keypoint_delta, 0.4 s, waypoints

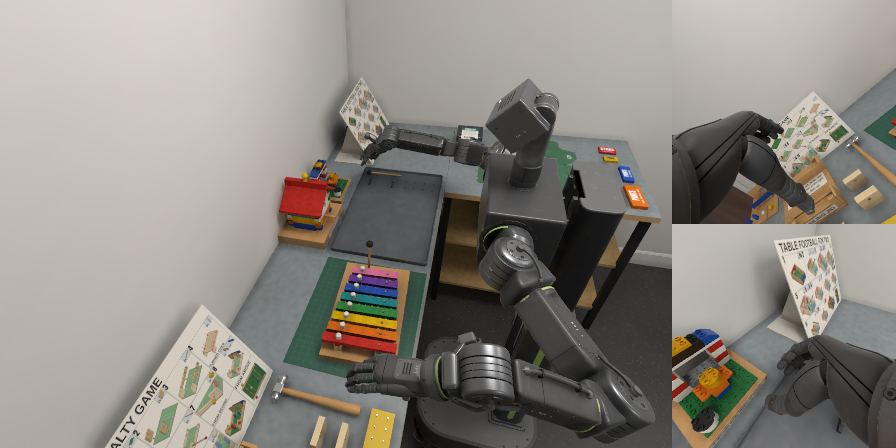R 53 916 1449, -57 82 -10, 6 16 99, 35, tips 13 16 104, 20 63 105, 5 63 105, -8 34 56, -18 33 50. L 31 665 339, -33 94 10, 89 35 -28, 81, tips 13 10 103, 18 -89 104, 3 -90 105, -11 -90 102, -24 -88 86. Base. Camera 1845, -4 66 75, 100 7 0

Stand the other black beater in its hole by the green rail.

R523538573529532543555517549t500500500i500500500r500500500l500500500 L500500500500500500500500500 B500500500
